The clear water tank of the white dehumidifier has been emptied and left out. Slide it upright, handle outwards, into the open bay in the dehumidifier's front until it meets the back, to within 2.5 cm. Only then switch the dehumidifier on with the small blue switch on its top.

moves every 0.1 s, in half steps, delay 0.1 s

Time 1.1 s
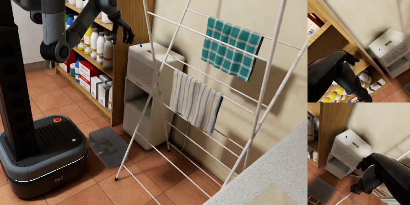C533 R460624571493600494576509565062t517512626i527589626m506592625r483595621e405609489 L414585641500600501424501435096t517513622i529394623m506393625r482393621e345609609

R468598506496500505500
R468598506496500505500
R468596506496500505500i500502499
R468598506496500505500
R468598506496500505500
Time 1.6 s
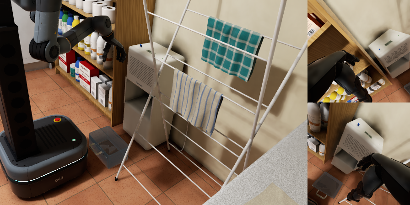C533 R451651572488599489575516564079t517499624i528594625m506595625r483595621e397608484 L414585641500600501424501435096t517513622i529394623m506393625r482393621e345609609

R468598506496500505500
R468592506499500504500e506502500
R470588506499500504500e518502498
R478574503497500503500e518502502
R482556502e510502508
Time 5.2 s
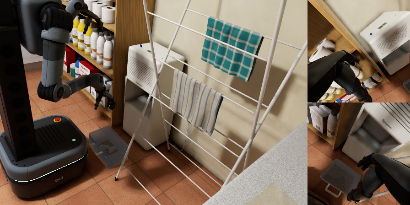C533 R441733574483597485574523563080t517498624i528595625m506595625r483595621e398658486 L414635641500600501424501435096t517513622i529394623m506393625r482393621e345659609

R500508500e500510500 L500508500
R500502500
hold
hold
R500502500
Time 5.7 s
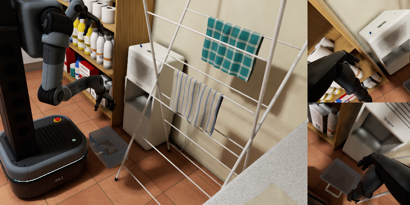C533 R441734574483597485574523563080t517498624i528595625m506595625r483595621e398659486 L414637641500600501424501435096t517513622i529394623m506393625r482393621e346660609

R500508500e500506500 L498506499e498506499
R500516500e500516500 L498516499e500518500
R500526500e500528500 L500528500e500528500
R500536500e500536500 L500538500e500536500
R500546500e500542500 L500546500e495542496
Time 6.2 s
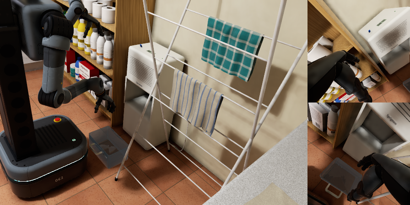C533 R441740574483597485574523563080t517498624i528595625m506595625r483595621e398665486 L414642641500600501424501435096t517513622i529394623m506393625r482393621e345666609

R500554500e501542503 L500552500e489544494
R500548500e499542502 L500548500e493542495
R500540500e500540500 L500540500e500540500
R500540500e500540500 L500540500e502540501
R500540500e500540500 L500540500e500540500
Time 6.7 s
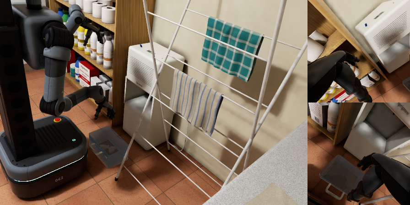C533 R441752574483597485574523563080t517498624i528595625m506595625r483595621e398674486 L414654641500600501424501435096t517513622i529394623m506393625r482393621e344675608

R500538500e500540500 L500538500e502540501
R500540500e500540500 L500540500e500540500
R500538500e500540500 L500538500e502540501
R500540500e500540500 L500540500e500540500
R500542500e500540500 L500542500e498540499
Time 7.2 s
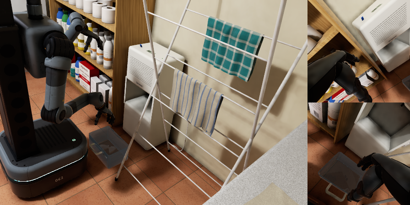C533 R441764574483597485574523563080t517498624i528595625m506595625r483595621e398687486 L414666641500600501424501435096t517513622i529394623m506393625r482393621e344688608

R500540500e500540500 L500540500e500540500
R500538500e500540500 L500538500e502540501
R500540500e500540500 L500540500e500540500
R500538500e500540500 L500538500e502540501
R500540500e500540500 L500540500e500540500
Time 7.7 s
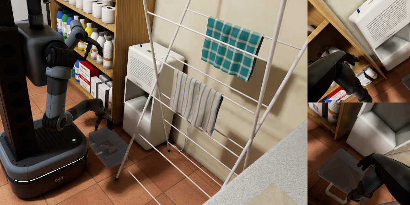C533 R441775574483597485574523563080t517498624i528595625m506595625r483595621e398699486 L414677641500600501424501435096t517513622i529394623m506393625r482393621e344700608

R498540499e500540500 L500540500e500540500
R500540500e500540500 L500540500e500540500
R500536500e499540497 L500536500e503540503
R500526500e499540497 L500526500e513538507
R500516500e499526497 L500516500e511524506
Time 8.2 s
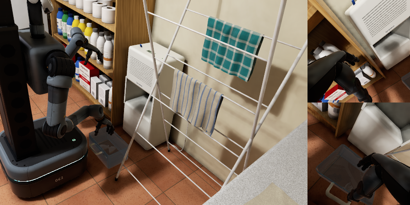C533 R441785574483597485574523563080t517498624i528595625m506595625r483595621e398710486 L414687641500600501424501435096t517513622i529394623m506393625r482393621e345710609

hold
L500500500
hold
hold
R497524497
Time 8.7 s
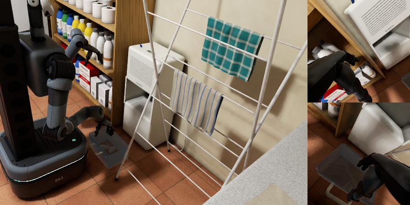C533 R441785574483597485574523563080t517498624i528595625m506595625r483595621e398711486 L414688641500600501424501435096t517513622i529394623m506393625r482393621e346711609

R496550492499500502500
R496564492497500503500
R496568494e523506513
R497566497499500502500e535506510
R501564498e528506516
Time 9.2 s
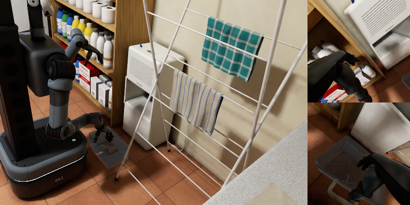C533 R440800572481597483574525563080t517498624i528595625m506595625r483595621e400712488 L414688641500600501424501435096t517513622i529394623m506393625r482393621e346711609

R510550508
R520534516503500499500
R529516525503502497500e529504525
R536502530503502497500t500502500e543502522
R542500532503500497500t500506501e542502526
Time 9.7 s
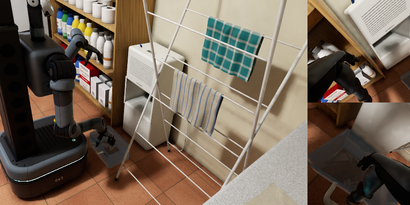C533 R445809577482597485574523563085t517494623i528595625m506595625r483595621e410713496 L414688641500600501424501435096t517513622i529394623m506393625r482393621e346711609

R538500531503500497500t500507501
R519496518t500507501
R496490499t500507501
R469484478500500500500t500507501
R449482465497500501500t500502501e455496459
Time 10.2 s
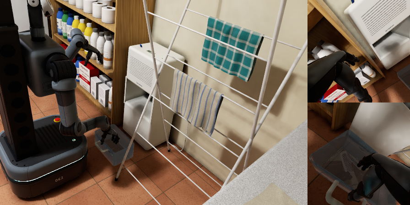C533 R449808580483598486575522563078t517500624i528595625m506595625r483595621e413713498 L414688641500600501424501435096t517513622i529394623m506393625r482393621e346712609

R451484463t500498500
R463486472497500501500
R480494484t500498499
R491498495
hold
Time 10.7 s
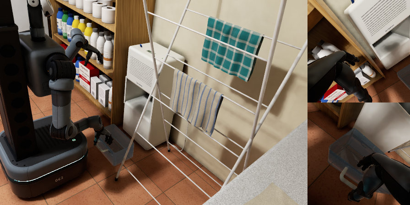C533 R439804573482597485574524562079t516499623i528595625m506595625r483595621e404712489 L414688641500600501424501435096t517513622i529394623m506393625r482393621e346712609

hold
hold
Re487500508
Re470502513
R500504500t500504500i500497500m500498500r500498500e467502516
R499520497499500502500t500505500i499494500m500495500r500496500e481502519
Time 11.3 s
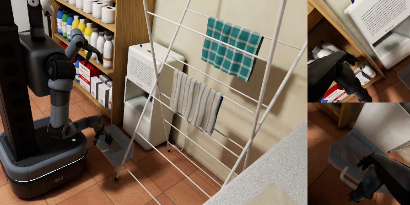C533 R439804573482597484574524563079t516499623i528595625m506595625r483595621e401712491 L414688641500600501424501435096t517513622i529394623m506393625r482393621e345711609

R494540494499500504500r500495500
R492548493497500503500t500505501m500499500r500496500
R495542496497502503500t500501500m500498500e497504527
R497524497e493502519
R498508499t500499500e495500507
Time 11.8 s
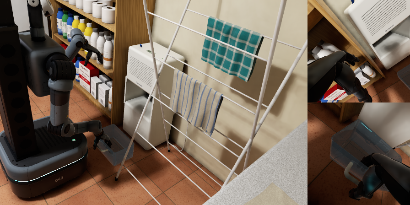C533 R437814572479596483574527561068t517505624i527589625m506590625r484590621e399713497 L414688641500600501424501435096t517513622i529394623m506393625r482393621e345711609

hold
R500500500t500503500i500497500m500498500r500498500
Rt500505500i499494500m500495500r500495500
Rt500505500m500495500
Rt500505500i499495500m500495500r500495500
Rt500505500i499495500m500495500r500495500
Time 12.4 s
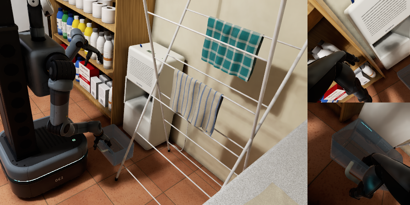C533 R437815572479596483574527561060t517508623i527584625m506585625r484586621e398713497 L414688641500600501424501435096t517513622i529394623m506393625r482393621e345711609

Rt500504500i500499500m500498500r500495500
Rt500504500i500501500m500501500r500495500
Rt500504500r500495500
Rt500504500r500500499
Rt500504500r500501500
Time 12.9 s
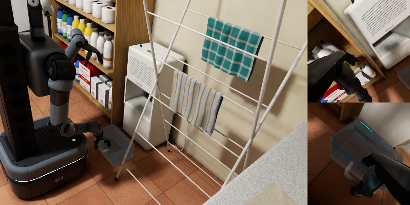C533 R437815572479596483574527561051t517515623i527583625m506583625r485579621e398713497 L414688641500600501424501435096t517513622i529394623m506393625r482393621e345711609

Rt500504500
hold
Rt500503500
Ri500497500m500499500r500499500
Rt501516497i499490499m500495499r500497500
Rt503531490i499481497m500490498r500495499
Rt505542483i498476495m500487497r501493499
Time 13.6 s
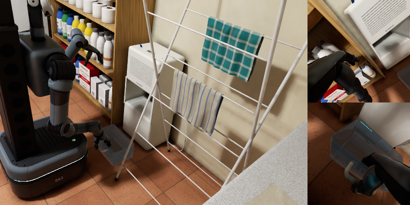C533 R437815572479596483574527561044t517521623i527580624m506582625r484580621e398713497 L414688641500600501424501435096t517513622i529394623m506393625r482393621e345711609

Rt505539484i498476495r501492499
Rt505540483i498473494m500486497
hold
hold
R504476501500500500500e516500480
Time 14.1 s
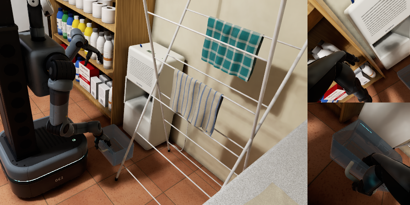C533 R437815572480597484574525562039t517525623i527580624m506580624r485579621e398713497 L414688641500600501424501435096t517513622i529394623m506393625r482393621e345711609

R507446505501500496500e525496460
R508428507504500495500t504536485i498472494m500485497r501491499e514492456
R507418509504500495500t504530487i498473493r501491498e498492463
R510412512505500493500t503525490r501491498
R517404517508500490500r501491498
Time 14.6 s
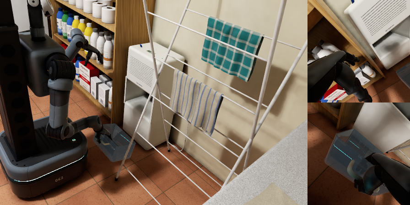C533 R439798574485598487575520563023t516535619i526574624m506575624r485576621e399711486 L414688641500600501424500435096t517513622i529394623m506393625r482393621e346712609

R519402518511500487500
R520400520514500484500
R522396523515500482500
R525396526516500480500e497494486
R527396527518500479500t505526490r501491498e500494489
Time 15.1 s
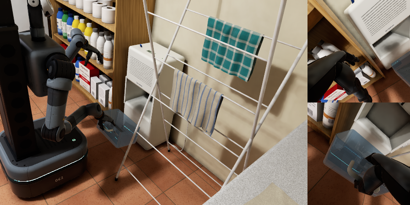C533 R445771579498600498577503564023t516534620i526573624m506574624r485574621e397709481 L414688641500600501424501435096t517513622i529394623m506393625r482393621e346711609

R527398527519500477500e498496493
R527404527516500478500e502502501
R526412528514500484500e507504509
R523428525511500487500i499480495r500494499e509504512
R517448517508500488500e506502508
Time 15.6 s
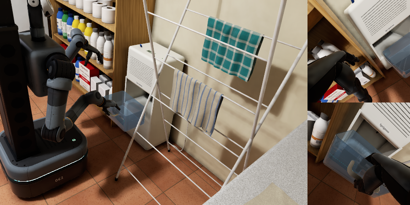C533 R453746587513598512576482563023t517534620i526573624m506573624r485573621e398710483 L414688641500600501424501435096t517513622i529394623m506393625r482393621e345711609

R508472507e501502503
Re499500497
hold
R500498500503500497500
hold
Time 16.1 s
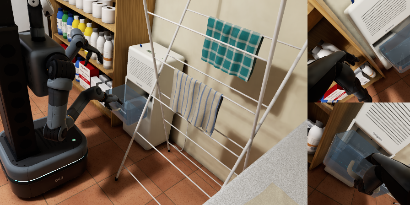C533 R455741589517598514575479562023t517534620i526572624m506573624r485574621e399710483 L414688641500600501424501435096t517513622i529394623m506393625r482393621e345711609

hold
R509500512497500501500
R518502526493500508500
R533502539493498508500
R545502548496498505500e552514557
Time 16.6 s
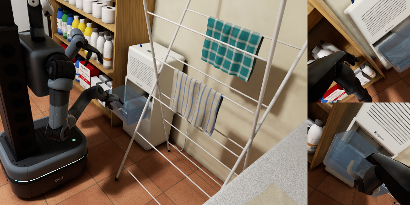C533 R457742591513599511576483563023t517534620i526572624m506573624r485574621e402712487 L414688641500600501424501435096t517513622i529394623m506393625r482393621e345711609

R554502551t505526490m500492496e565508551
R558502551e571500545
R559502549e563494544
R555502547e548494545
R548504538r500496499
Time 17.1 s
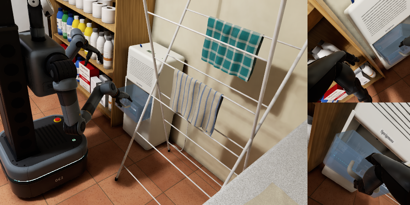C533 R472745606509599508576488564023t517533620i526572624m506573623r485573621e421713504 L414688641500600501424501435096t517513622i529394623m506393625r482393621e345711609

R540508531
R529512525
R524514521501500498500t503519494i499485496m500494498r500496499
R515508512t501507498i500495499m500498499r500499500
Rt500499500i500501500m500501500r500501500
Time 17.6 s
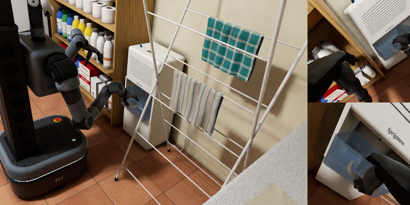C533 R482748614509599508576488564024t517533620i526573624m506573623r485574621e426711512 L414688641500600501424501435096t517513622i529394623m506393625r482393621e345711609

Ri500501500m500501500
Rt500500499i500501500m500502500r500502500
Rt500499500i500502500m500502500r500503500
Rt500493501i501506500m500506500r499506500
Rt500481503i501513501m500511501r499510500
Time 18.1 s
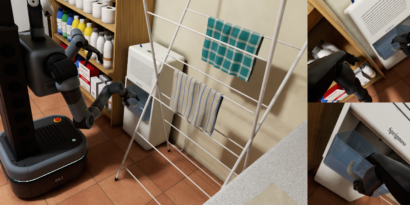C533 R482748614510599508576487564031t517529620i526576624m506576623r485577621e426712511 L414688641500600501424501435096t517513622i529394623m506393625r482393621e345711609

Rt500481503i501513501m500508501r499507500
Ri501510500m500503501
hold
hold
R500498500501500498500t500497500i500503500m500503500r500503500
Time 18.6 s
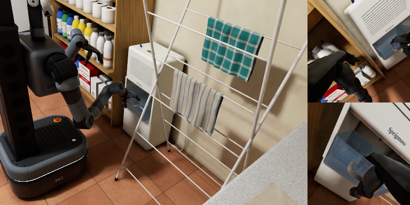C533 R482748614510599508576487564063t516509624i528592624m506585625r484585621e426712511 L414688641500600501424501435096t517513622i529394623m506393625r482393621e345711609

R496480501508500490500t500494500i500504500m500506500r500505500
R490458499515500482500m500505500
R489444496517498483500i500499500
R491444495514498486500i500495500r500501500
R492448493507500492500i499495500
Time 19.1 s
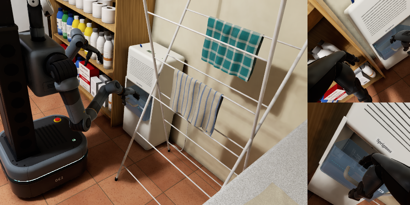C533 R480737613522596519573471562072t516504624i528593624m506590625r484590621e422713506 L414688641500600501424501435096t517513622i529394623m506393625r482393621e345711609

R487452489i500496500
R474470478
R459490466e479502465
R451510459496500505500
R450524457493500508500
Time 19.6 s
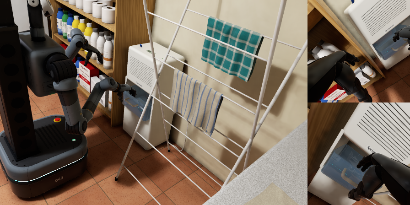C533 R473731608523595520573470562070t516503624i527590624m506590625r484590621e419713501 L414688641500600501424501435096t517513622i529394623m506393625r482393621e345712609

R455540460490500509500
R465550468490500509500
R479554482495500507500
R493550495499500504500
R509534510
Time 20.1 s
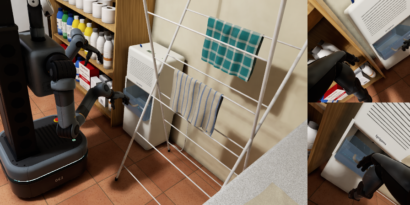C533 R464743599516598514574479563070t516503624i527590624m506590625r484590621e411713493 L414688641500600501424501435096t517513622i529394623m506393625r482393621e346712609

R523518519
R533508527
R537502532
R540500536e538498537
R541498534
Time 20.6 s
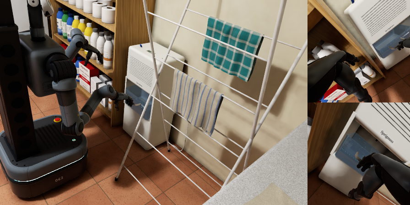C533 R471746606516598514575479563070t516503624i527590624m506589625r484590621e415713499 L414688641500600501424501435096t517513622i529394623m506393625r482393621e346712609

R536498530
R531498526
R524500521m500502500
R518500515
R513500511
